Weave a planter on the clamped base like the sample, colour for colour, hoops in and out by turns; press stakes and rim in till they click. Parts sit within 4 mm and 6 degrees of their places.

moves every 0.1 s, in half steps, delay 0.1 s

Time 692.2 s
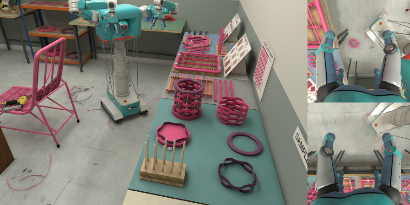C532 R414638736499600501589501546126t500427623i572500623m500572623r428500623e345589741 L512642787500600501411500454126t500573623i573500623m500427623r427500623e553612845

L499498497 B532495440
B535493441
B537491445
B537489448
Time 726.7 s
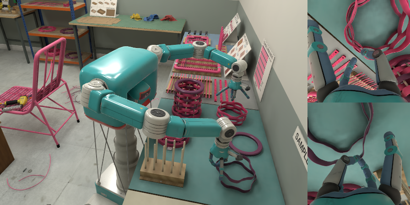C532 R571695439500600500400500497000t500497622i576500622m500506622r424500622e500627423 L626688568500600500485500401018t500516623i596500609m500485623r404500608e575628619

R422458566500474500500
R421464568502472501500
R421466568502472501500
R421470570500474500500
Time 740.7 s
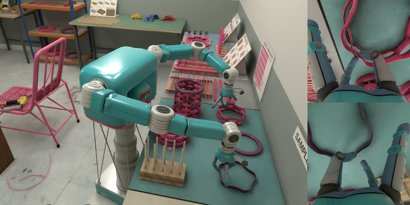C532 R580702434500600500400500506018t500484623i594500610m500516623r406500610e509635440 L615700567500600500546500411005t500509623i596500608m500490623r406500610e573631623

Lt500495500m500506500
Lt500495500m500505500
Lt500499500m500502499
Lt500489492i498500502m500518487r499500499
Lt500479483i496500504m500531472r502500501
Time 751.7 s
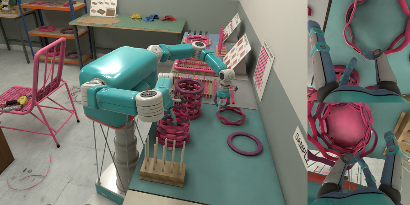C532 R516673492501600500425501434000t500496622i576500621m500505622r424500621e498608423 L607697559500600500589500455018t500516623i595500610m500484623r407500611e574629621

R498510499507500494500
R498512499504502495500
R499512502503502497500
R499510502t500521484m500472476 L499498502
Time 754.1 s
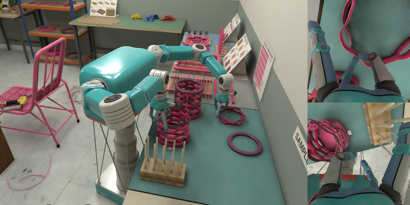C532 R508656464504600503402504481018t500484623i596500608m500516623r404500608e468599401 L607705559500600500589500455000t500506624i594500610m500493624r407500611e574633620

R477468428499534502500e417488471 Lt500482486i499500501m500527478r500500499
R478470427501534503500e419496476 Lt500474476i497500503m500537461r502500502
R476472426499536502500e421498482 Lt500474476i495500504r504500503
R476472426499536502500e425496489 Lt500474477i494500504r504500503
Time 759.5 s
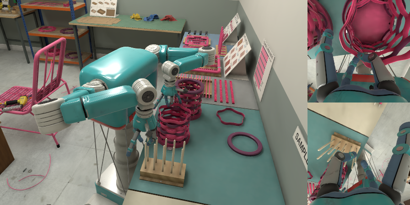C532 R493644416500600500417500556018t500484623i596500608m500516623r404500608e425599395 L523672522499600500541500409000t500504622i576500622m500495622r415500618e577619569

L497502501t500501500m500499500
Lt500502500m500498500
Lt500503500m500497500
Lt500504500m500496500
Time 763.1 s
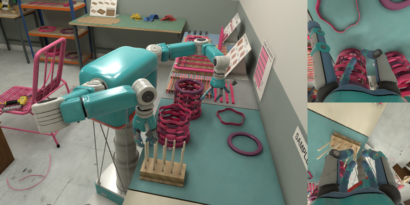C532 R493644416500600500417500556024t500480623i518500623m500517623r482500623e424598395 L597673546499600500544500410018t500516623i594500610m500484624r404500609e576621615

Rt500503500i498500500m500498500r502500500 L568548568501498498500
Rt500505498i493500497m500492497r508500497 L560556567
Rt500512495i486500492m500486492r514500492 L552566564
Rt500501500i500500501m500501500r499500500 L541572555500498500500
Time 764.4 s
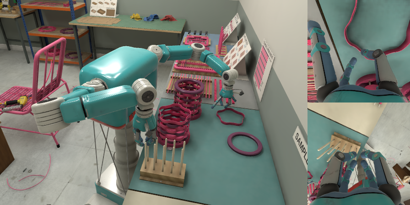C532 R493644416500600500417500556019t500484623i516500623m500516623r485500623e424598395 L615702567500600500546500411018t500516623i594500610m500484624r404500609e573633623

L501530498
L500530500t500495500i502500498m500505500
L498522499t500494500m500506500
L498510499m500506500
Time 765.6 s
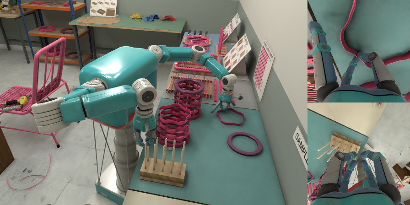C532 R493644416500600500417500556019t500484623i516500623m500516623r485500623e424598395 L615709566500600500546500411000t500505622i591500613m500495622r407500611e573637621

Li496500503r505500504
Li497500502m500535464r505500504
L499494502t500475479r506500504
L499484502r506500504
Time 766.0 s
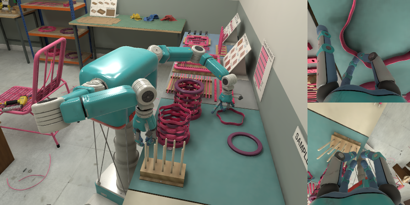C532 R493644416500600500417500556019t500484623i516500623m500516623r485500623e424598395 L615709567500600500546500411000t500504621i584500618m500495622r412500616e573637621

L498470499
L492450488500506500500i502500499r505500503
L485434473500510500500
L474424457500514500500e506466490
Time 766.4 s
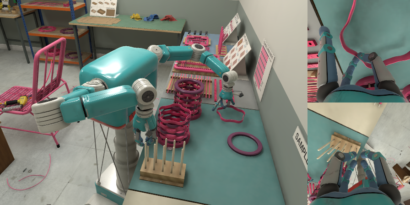C532 R493644416500600500417500556019t500484623i516500623m500516623r485500623e424598396 L614700564500600500543500410000t500504621i584500618m500495622r418500619e574632621

L463422447500516500500r503500502e509464482
L455424441500516500500
L448430436500516500500
L443432437500518500500r500500499
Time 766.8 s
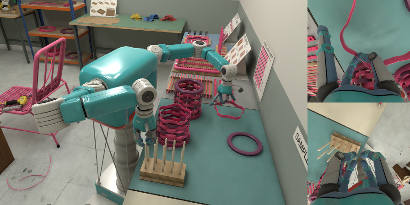C532 R493644416500600500417500556019t500484623i516500623m500516623r485500623e424598395 L605684551501600500531500405000t500504621i585500618m500495622r421500621e576626617

L437436441499518502500
L433438446499516502500
L429440446500516500500r503500501
L426442449500516500500
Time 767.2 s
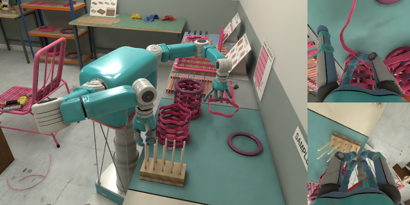C532 R493644416500600500417500556019t500484623i516500623m500516623r485500623e424598395 L591671539500600500519500402000t500504621i585500618m500495622r421500620e578621609

L422444452499518502500
L418446457500518500500
L414450462500516500500
L410454466499516502500
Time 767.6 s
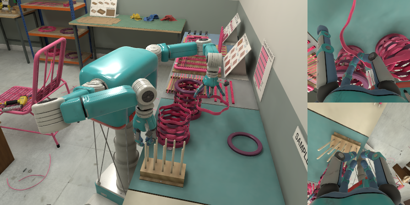C532 R493644416500600500417500556019t500484623i516500623m500516623r485500623e424598395 L573660529501600500506500400000t500504621i585500618m500495622r424500621e579616600

L406458471499516502500
L402464476500516500500
L400472482500518500500e498476452
L397490489500518500500e497480454
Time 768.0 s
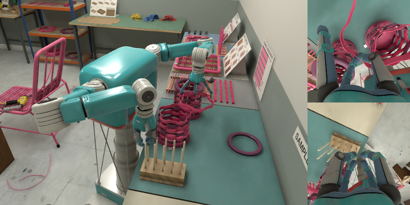C532 R493644416500600500417500556019t500484623i516500623m500516623r485500623e424598395 L553653524501600500493500400000t500504621i585500618m500495622r424500621e579611589

L400510497499516502500
L420534501499514502500
L445550502500514500500
L471546503500510500500
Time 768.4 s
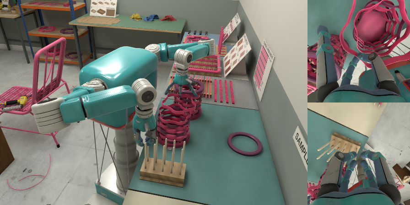C532 R493644416500600500417500556019t500484623i516500623m500516623r485500623e424598395 L535659523501600500482500402000t500504621i585500618m500495622r424500621e579612580

L488530504499506502500
L495514502
hold
L500498500
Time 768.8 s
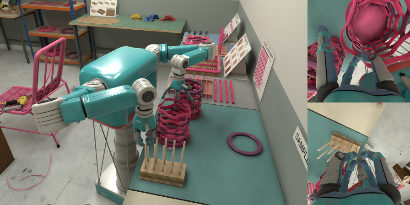C532 R493644416500600500417500556019t500484623i516500623m500516623r485500623e424598395 L534664524500600500479500402000t500504621i585500618m500495622r424500621e579615579

hold
hold
hold
L500504500
L501510498
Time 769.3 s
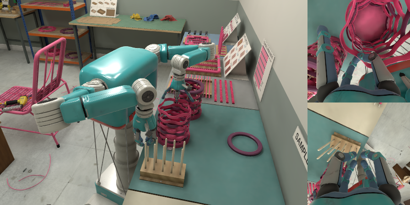C532 R493644416500600500417500556019t500484623i516500623m500516623r485500623e424598396 L534664524500600500479500402000t500504621i585500618m500495622r424500621e579616579

L501514498
L501514498
L500512500
L497508501t500480485m500529475
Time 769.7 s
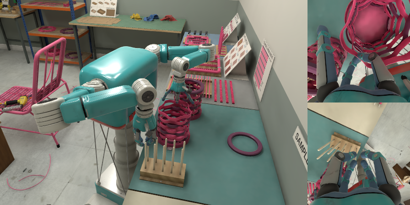C532 R493644416500600500417500556019t500484623i516500623m500516623r485500623e424598396 L534667523500600500479500402000t500504621i585500618m500495622r424500621e579618579

L497504501t500493496m500511493
L498502499t500501500m500499500
Lt500502500m500498500
Lt500503500m500497500
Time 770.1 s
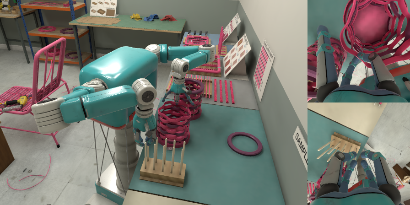C532 R493644416500600500417500556019t500484623i516500623m500516623r485500623e424598396 L534668523500600500479500402000t500506622i585500618m500494623r424500621e579618579

Lt500504500m500497500
Lt500508500i505500496m500493500r491500495
L499498502t500506501i508500494r488500494
Li508500494r485500491
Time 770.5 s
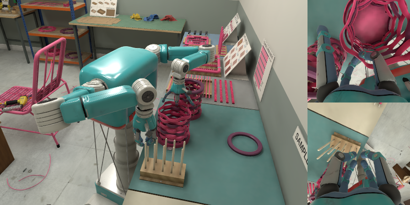C532 R493644416500600500417500556019t500484623i516500623m500516623r485500623e424598396 L534669523500600500479500402012t500513622i588500615m500488622r418500618e579619579

R500498506 L499490502t500507501i507500494m500492501r488500491
R501502520 L497478501t500513501i505500496m500487501r492500494
R502508539 L505460509r494500495
R505516564 L519444523t500507500
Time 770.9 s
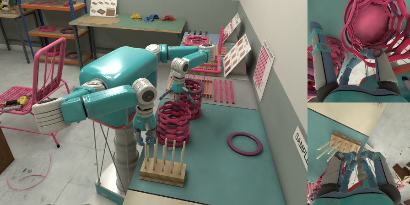C532 R493644419500600500417500556019t500484623i516500623m500516623r485500623e426598395 L534666523500600500479500402029t500522623i593500611m500479623r406500610e579616580

R505522584e544492498 L537438543m500496500
R507528597e558490500 L553442562r498500498
R505532595 L564450573i501500499
R505538584 L568456577
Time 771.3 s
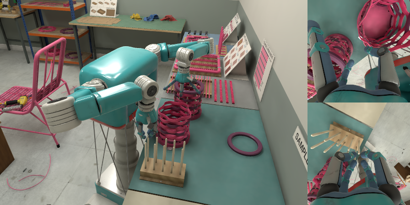C532 R495650437500600500417500556019t500484623i516500623m500516623r484500623e439597395 L544654534500600500479500402039t500526623i595500610m500474623r406500610e578610599

R503536562 L568460579i501500499
R501530535 L568464579i502500498
R500518515 L570468579
L570472579501500498500e455488592
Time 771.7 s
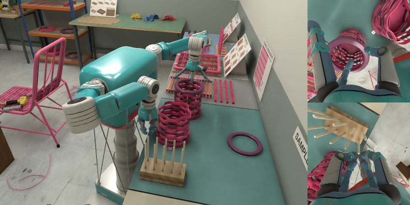C532 R496658449499600500417500556019t500484623i516500623m500516623r484500623e448598395 L559646550500600500479500402039t500526623i595500610m500474623r405500610e572609622

R499500502501500498500 L568478579
L563486575
R498498499 L550496559
L533506537
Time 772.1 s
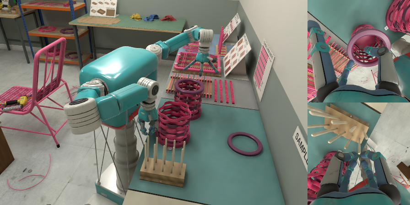C532 R496659449500600500417500556019t500484623i516500623m500516623r484500623e448599395 L573642567500600500479500402039t500526623i595500610m500474623r405500610e562607637

L517508517
hold
L499498502
hold
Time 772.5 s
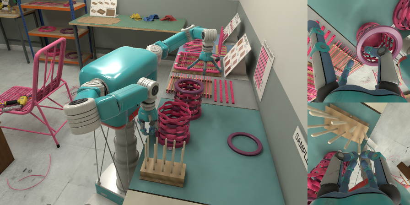C532 R496659449500600500417500556019t500484623i516500623m500516623r484500623e447599395 L577644570500600500479500402039t500526623i595500610m500474623r405500609e561607638

hold
R498506499
R499518497501500503500
R499526497
R498528499t500505500i496500500m500495500r504500500
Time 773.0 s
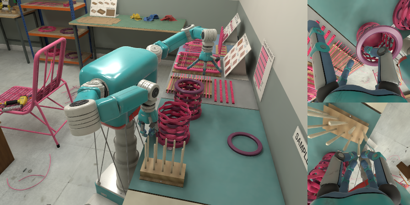C532 R496662448499600500417499556019t500484623i516500623m500516623r484500623e448600395 L576644570500600500479500402039t500526623i595500610m500474623r405500609e561607638

R497520501t500506500
R499510502t500506500i495500500m500494500r505500500
R500504500t500506500i495500500m500494500r505500500
Rt500506500i495500500m500494500r505500500
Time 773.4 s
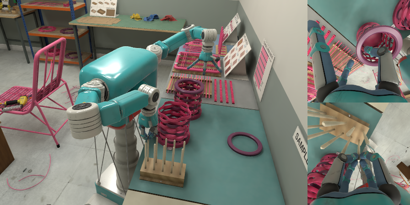C532 R496666448499600500417499556007t500491624i511500623m500511624r489500623e449602394 L576644570500600500479500402039t500526623i595500610m500474623r405500609e561607638

Ri495500500r505500500
Rt500500499i495500500m500499499r502500500
Rt500510494i488500493m500485491r512500493
Rt500518488i478500484m500474482r523500484
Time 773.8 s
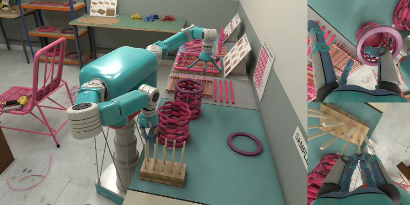C532 R496666448499600500417499556004t500492624i508500624m500509624r491500624e449602394 L576644570500600500479500402039t500526623i595500610m500474623r405500609e561607638

Rt500524483i470500475m500467474r530500475
Ri471500476
Ri472500477m500469475
Rt500522484r528500477
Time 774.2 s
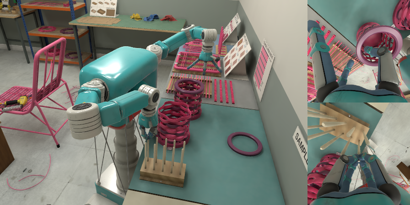C532 R496666448499600500417499556001t500493623i507500623m500508623r492500623e449602394 L576644570500600500479500402039t500526623i595500610m500474623r405500609e561607638

R497494501
R497484501
R499470502
R499450502
R499434502e487466510
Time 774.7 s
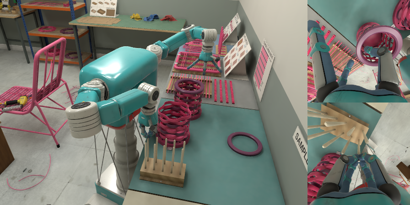C532 R496661448499600500417499556001t500493623i507500623m500508623r492500623e448600395 L576644570500600500479500402039t500526623i595500610m500474623r405500609e561607638

R502418505
R504408512
R512404529
R519404544
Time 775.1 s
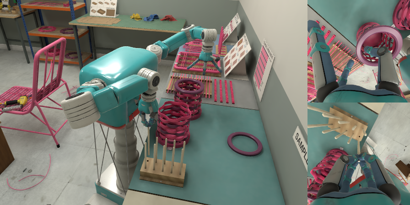C532 R497643450499600500417499556001t500493623i507500623m500508623r492500623e448591399 L576644570500600500479500402039t500526623i595500610m500474623r405500609e561607638

R528414560
R534424572
R538436578e572452557
R541444585
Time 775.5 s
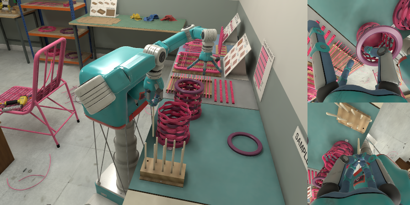C532 R504626464499600500417499556001t500493623i507500623m500508623r492500623e463581408 L576644570500600500479500402039t500526623i595500610m500474623r405500609e561607638

R542454590
R544462591
R545468593
R546472596
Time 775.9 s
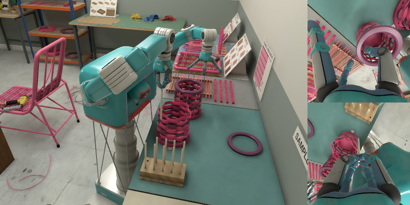C532 R514616483499600500417499556001t500493623i507500623m500508623r492500623e478573425 L576644570500600500479500402039t500526623i595500610m500474623r405500609e561607638

R548476596
R548482596
R548490596
R546496596
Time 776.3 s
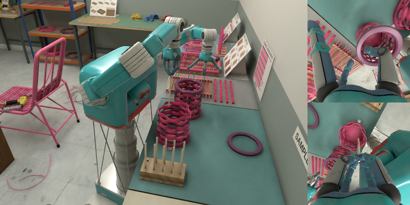C532 R525612504499600500417499556001t500493623i507500623m500508623r492500623e490571446 L576644570500600500479500402039t500526623i595500610m500474623r405500609e561607638

R541510587
R535522574
R524526548
R510522523
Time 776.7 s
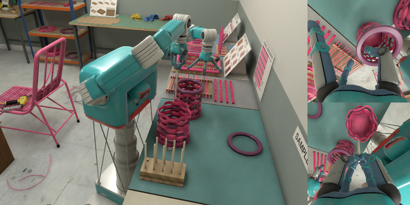C532 R533616521499600500417499556001t500493623i507500623m500508623r492500622e496573462 L576644570500600500479500402039t500526623i595500610m500474623r405500609e561607638

R501512507
R499502502
hold
hold
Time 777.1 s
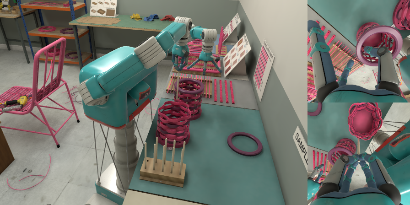C532 R534618523500600500417500556001t500493623i507500623m500508623r492500622e497574462 L576644570500600500479500402039t500526623i595500610m500474623r405500609e561607638

R502502501
R503508503501500503500
R501516503
R499520502
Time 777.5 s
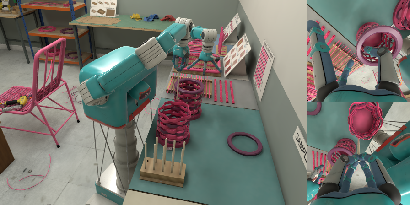C532 R535620524498600501417498556001t500493623i507500623m500508623r492500622e498575462 L577644570500600500479500402039t500526623i595500610m500474623r405500609e561607638

R497520497
R496522494
R497524497
R500524500
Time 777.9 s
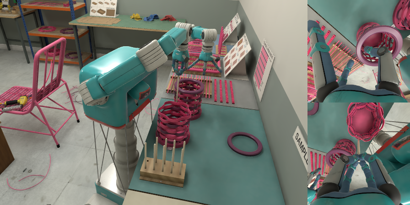C532 R535626523498600500417498556001t500493623i507500623m500508623r492500622e499577460 L576644570500600500479500402039t500526623i595500610m500474623r405500609e561607638

R499530502
R499540502
R499548502i472500476
R499556502
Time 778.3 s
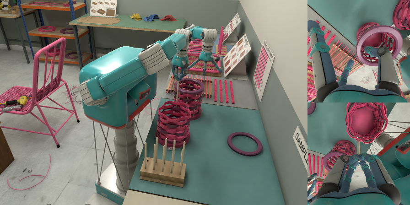C532 R535635523498600500417498556001t500493623i507500623m500508623r492500622e501580459 L576644570500600500479500402039t500526623i595500610m500474623r405500609e561607638

R499562502
R499564502
R497564501
R497560501
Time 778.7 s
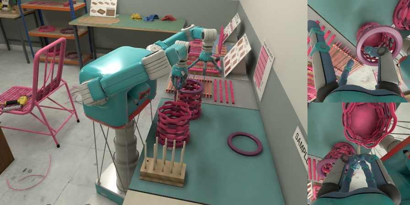C532 R535649523498600500417498556001t500493623i507500622m500508623r492500622e505586459 L576644570500600500479500402039t500526623i595500610m500474623r405500609e561607638

R499552502
R500540500
R498522499
hold
